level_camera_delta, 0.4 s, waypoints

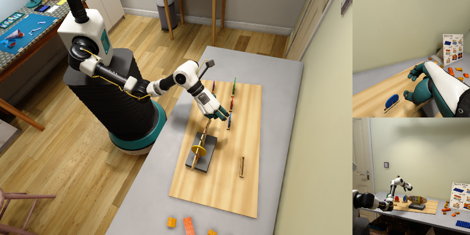R 102 676 440, 51 86 5, 32 -13 -94, 35, tips 15 22 124, 23 72 125, 6 72 125, -10 40 66, -21 39 60. Base. Camera 864, -12 84 53, 99 14 0

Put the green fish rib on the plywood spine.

R543506601503450502499t500500500i500500500m500500500r500500500l500500500
